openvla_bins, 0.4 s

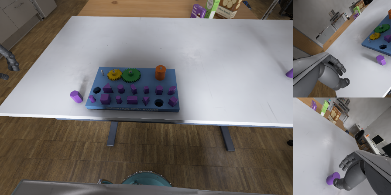R 668 -149 525, 0 56 83, 53 -70 47, 37, tips 15 21 124, 21 73 125, 4 73 125. L -420 -80 377, 0 55 83, -16 82 -55, 20, tips 15 -29 124, 21 -64 125, 4 -65 126. Camera 429, 0 -55 -83

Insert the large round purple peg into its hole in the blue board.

128 129 129 128 129 129 98 128 128 128 128 128 128 128 128 128 128 128 128 128 128 128 53 128 128 128 128 128 128 128 128 128
